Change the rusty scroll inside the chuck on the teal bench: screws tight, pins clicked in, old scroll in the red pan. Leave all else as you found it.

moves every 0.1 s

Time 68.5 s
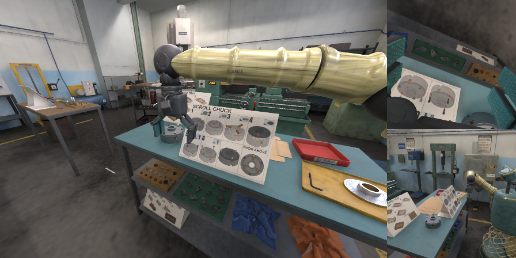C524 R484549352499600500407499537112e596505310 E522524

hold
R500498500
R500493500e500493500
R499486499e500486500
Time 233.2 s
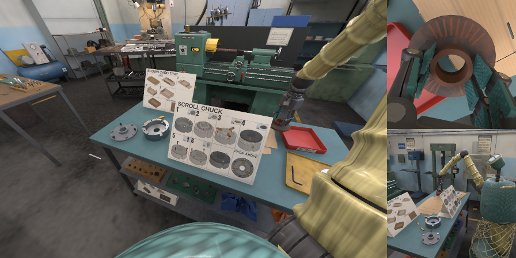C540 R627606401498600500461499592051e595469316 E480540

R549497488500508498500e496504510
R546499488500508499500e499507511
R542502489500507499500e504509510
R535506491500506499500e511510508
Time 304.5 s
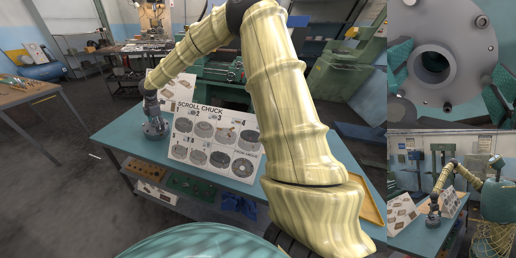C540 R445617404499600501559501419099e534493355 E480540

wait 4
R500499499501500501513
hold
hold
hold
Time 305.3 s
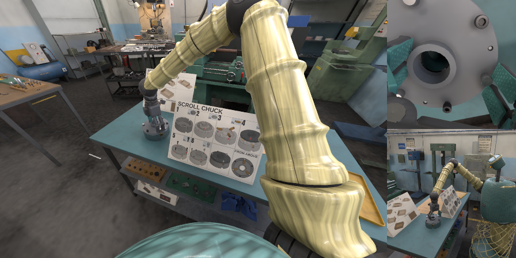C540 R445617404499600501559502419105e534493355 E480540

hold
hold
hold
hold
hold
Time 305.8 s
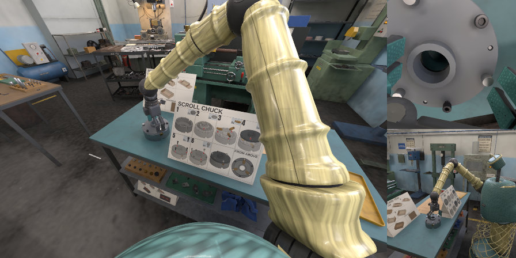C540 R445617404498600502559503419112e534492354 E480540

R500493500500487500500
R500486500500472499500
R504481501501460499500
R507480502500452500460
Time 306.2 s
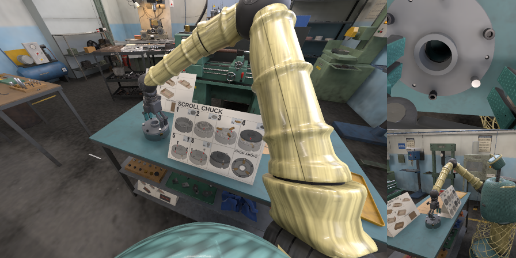C540 R446610404499600502589502454112e540494357 E480540

R512483505500448500460
R518489509500448499460
R522498510501448499460e536524516
R522503510501449499460e534526516
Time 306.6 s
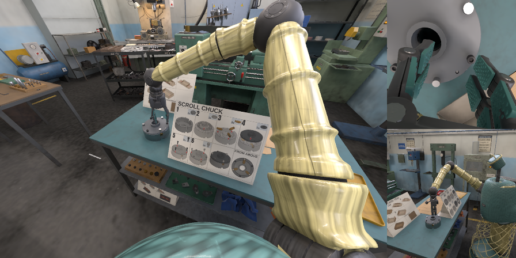C540 R453607407499600501598501521056e556502363 E480540

R520505509500456499470
R515504507500467499500
R507503503500481500500
hold
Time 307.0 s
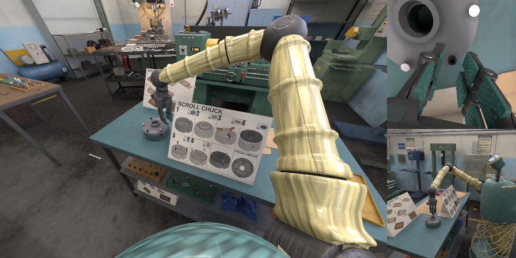C540 R459609410499600501576500565026e564510367 E480540

hold
hold
R500505500500500500494
R501510499
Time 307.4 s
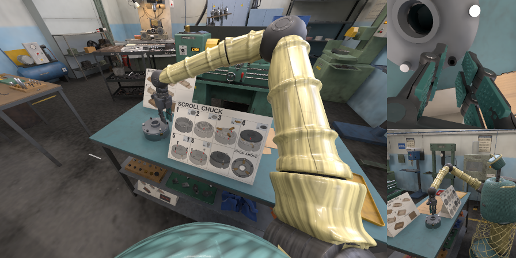C540 R459610410499600501575500566024e564510367 E480540

R501513499
R500512499
R500507499
R500502500501503500487
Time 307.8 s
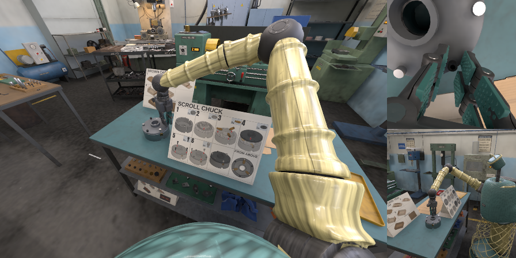C540 R460614410499600501576500565017e564511368 E480540

R500499500500514500500
R499499499500528500500e493491495
R500499499500542500500
R500499499499550500500
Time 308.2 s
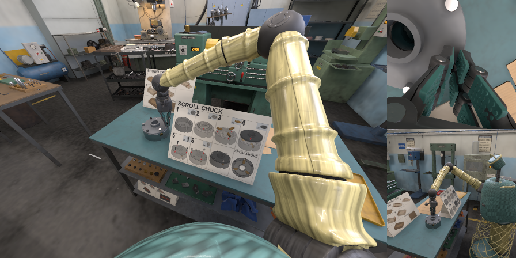C540 R460614410499600501597501524007e561507366 E480540

R500499499499555500500
R500499499499557500500e480477486
R500499498499557500500
R500499498499557499500e476477484
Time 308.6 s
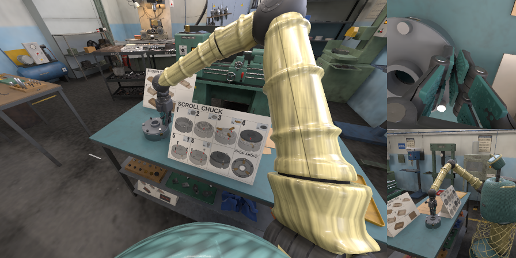C540 R460614410499600501582502443007e553498360 E480540

R500500498500557499500
R500500498500558499500
R500500499499558500500
R501500499499556500500
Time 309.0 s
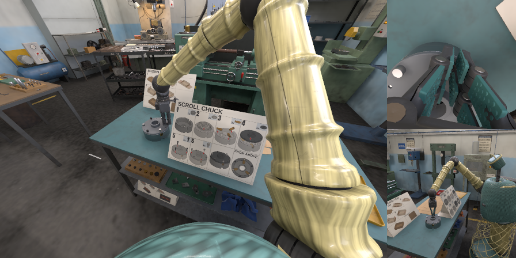C540 R460615410499600501511501401007e541489352 E480540

R501500499499549500500e473485481
R501499499500537499512
R501499499500509499500
R500499499500481499500
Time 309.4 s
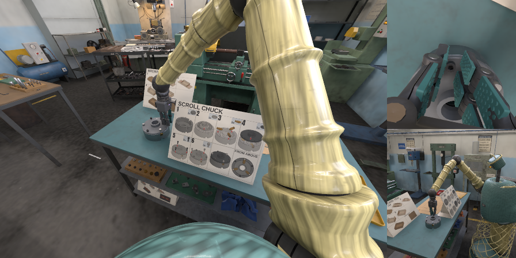C540 R460614410499600501477501403019e533484346 E480540

R500501500500460499500
R500501500500448500500
R499500499500443500500e535521523
R500499499501443500500
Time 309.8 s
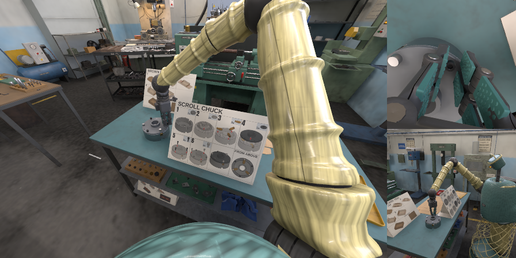C540 R460614410499600501551501414019e544491354 E480540

R500500500501443500500
R499500500500443500500
R499500500500444500500
R500500500501444500500e522524515
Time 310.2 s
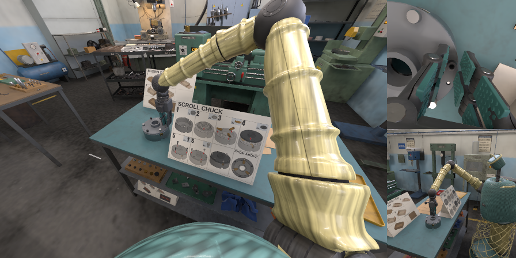C540 R460615410499600501598501482019e555500362 E480540

R500500500501444500500
R500500500500446500500
R500500500500453500500e514519511
R500500499501461500500
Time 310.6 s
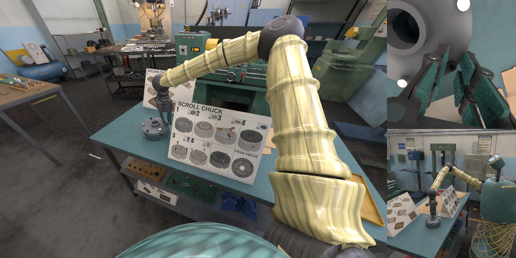C540 R460614410499600501584500554019e563510367 E480540

R499500499501476500500
hold
hold
R500499500500500500500
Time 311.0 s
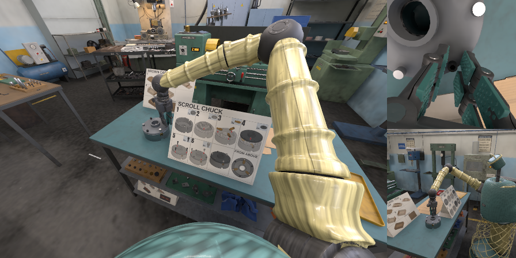C540 R460615410499600501575500566019e564512368 E480540

hold
R500500500500501500488
R499500500499512500500
R499500499499526500500e494493496
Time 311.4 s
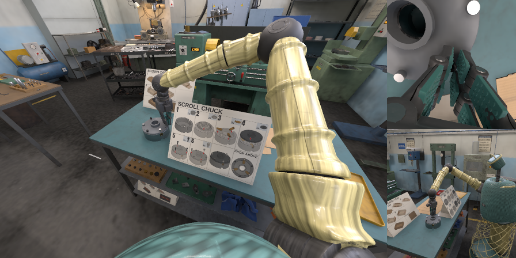C540 R460615410499600501580500560009e563511368 E480540

R500499499500539500500
R500499499500549500500
R500499499499555500497e484479488
R500499499499556500500
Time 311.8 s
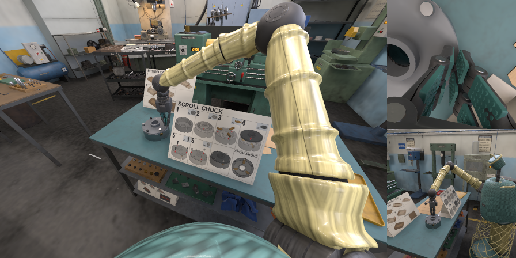C540 R460615410499600500599501486007e558504364 E480540

R500499498500557500500
R500499498500557500500e477477484
R500499498499557500500
R500499499499557500500
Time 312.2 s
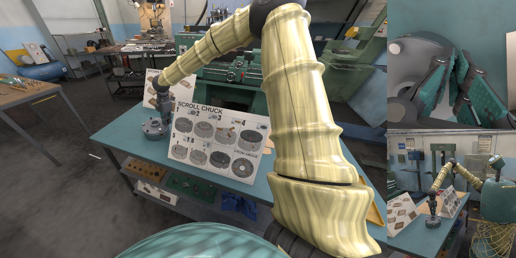C540 R459615410498600501555502416007e549494357 E480540

R500499499499558499500
R500499499499557499500e468481480
R500499499499550499500
R501499499500540500513
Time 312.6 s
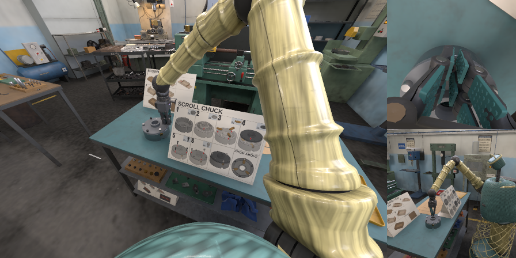C540 R459615410499600500479500402006e536486349 E480540

R501499499500515499500
R501499499500486499500
R500500500500463499500
R500501500500450500500
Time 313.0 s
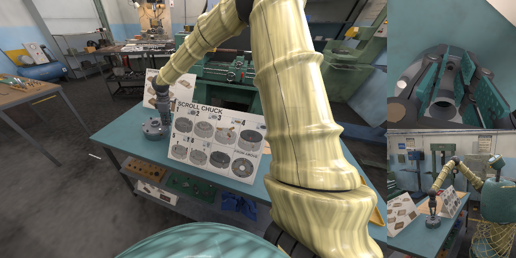C540 R460614410500600501497501400020e537487350 E480540

R500500500501444500500
R500500500501442500500e532523521
R499500500500443500500
R500500500500443500500
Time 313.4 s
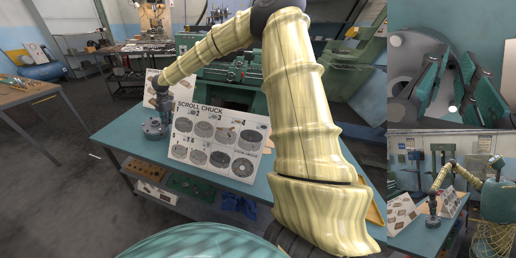C540 R460614410499600500579501439020e550496358 E480540

R500500500501443500500
R500499499501443500500e522524516
R499500499500444500500
R499501500500445500500
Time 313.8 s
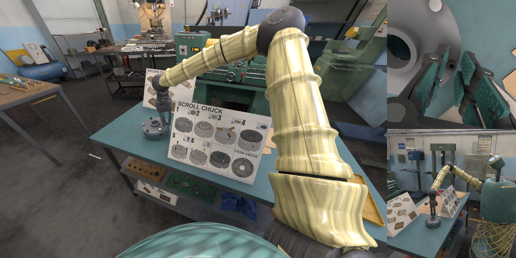C540 R460614410499600501600501510020e560506365 E480540

R500501500501451500500
R500500499501460500487e511516509
R499499499500482500500
R500500500499512500500
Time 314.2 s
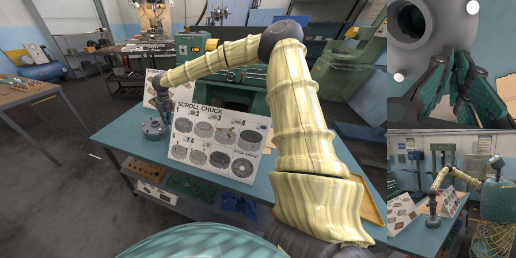C540 R460615410499600501581500558008e564512368 E480540

R500501499499534500500
R500501499500548500500e487483490
R500501499500555500500
R500501499499556500500
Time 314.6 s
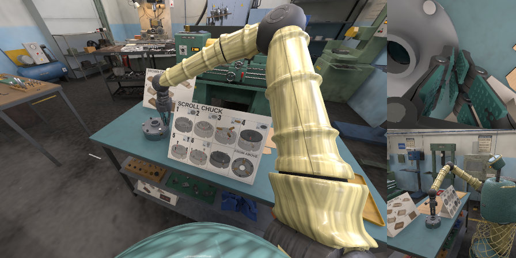C540 R460614410499600501600501491007e559505364 E480540

R500501499499557500500e479477486
R500501499499558500500
R500501499499557500500
R500501499499557499500e472478482
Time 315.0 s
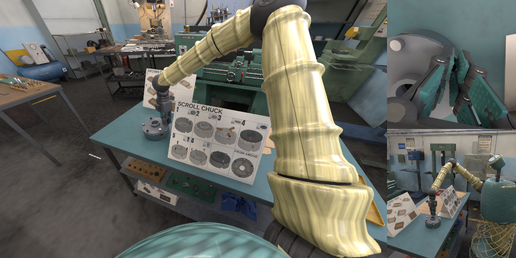C540 R460614410498600501559502419007e550495358 E480540

R500501499499558499500
R500501499499558499500
R501501499500553500500
R501501499500544499500
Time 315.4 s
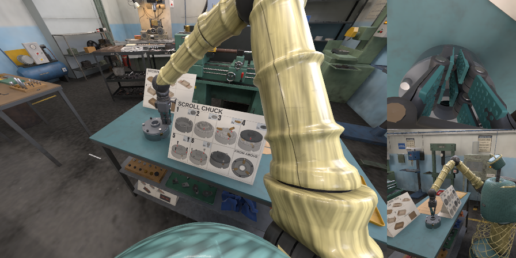C540 R460614410499600501483501402007e537486349 E480540

R501501499500521499512e487495493
R501501499500492499500
R501502500500468500500
R500501500500452500500
